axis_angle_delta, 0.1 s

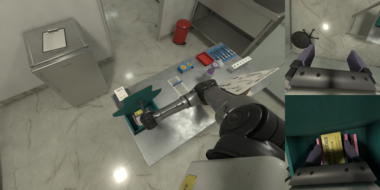R 375 -277 56, 49 -21 -85, -40 -92 0, 64. L 321 452 507, 23 -14 -96, -31 -95 6, 94. Base. Head -54 62. Camera 198 -52 874, 28 -38 -88, -81 -59 0

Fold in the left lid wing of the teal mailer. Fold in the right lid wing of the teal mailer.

right position: 0.0 0.0 0.6; rotation: 0.93 -0.31 0.19 0.1
base: 0.0 0.0 0.0
head: 0.1 0.0
